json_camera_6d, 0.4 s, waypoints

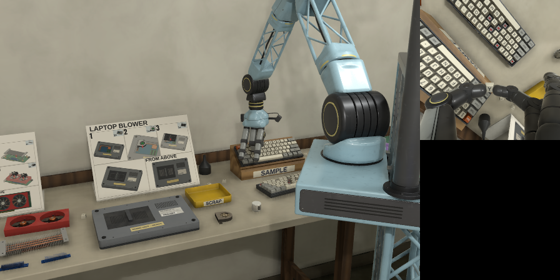R 195 43 1817, 5 96 27, -38 27 -89, 11, tips 0 -19 157, 30 114 166, 0 15 160, -30 118 163. Base. Camera 744, -2 -95 -31
{"arm": {"position": [0.195, 0.043, 1.817], "rotation": [0.925, 0.052, -0.376, -0.376, 0.268, -0.887], "gripper": 0.011, "thumb": [0.000, -0.019, 0.157], "index": [0.030, 0.114, 0.166], "middle": [0.000, 0.015, 0.160], "ring": [-0.030, 0.118, 0.163]}, "base": [0.000, 0.000, 0.000]}

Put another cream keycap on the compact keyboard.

{"arm": {"position": [0.291, 0.097, 1.765], "rotation": [0.775, 0.180, -0.606, -0.632, 0.261, -0.730], "gripper": 0.007, "thumb": [0.000, -0.018, 0.157], "index": [0.030, 0.113, 0.166], "middle": [0.000, 0.013, 0.159], "ring": [-0.030, 0.117, 0.163]}, "base": [0.000, 0.000, 0.000]}
